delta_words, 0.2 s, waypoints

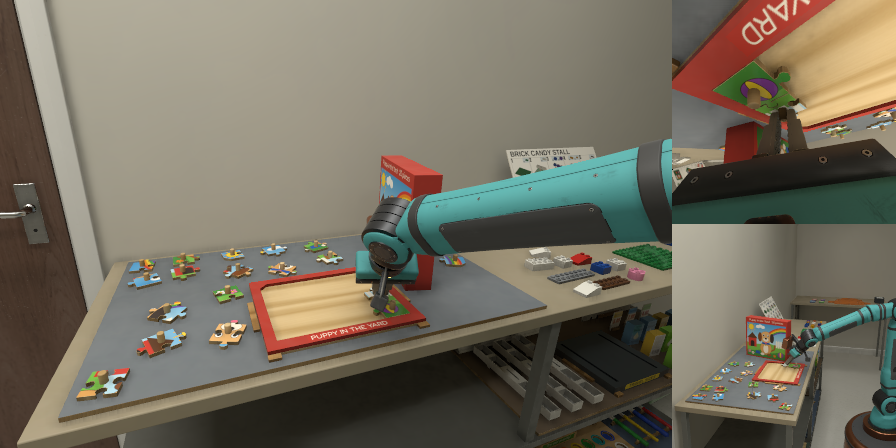R 97 360 665, 2 79 62, -100 0 2, 10. Camera 400, 0 31 95, 100 -1 0

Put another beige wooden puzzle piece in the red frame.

R right 0 cw 1 open 18
